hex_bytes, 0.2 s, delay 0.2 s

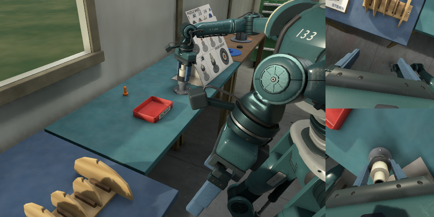R 93 458 1079, -7 100 -3, -48 0 88, 58. L 69 317 295, -41 91 4, 37 12 92, 110. Base. Camera 538, 0 51 86, 100 1 0

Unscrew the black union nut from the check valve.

8008057FE8457F9306905800800800800800800000800800800
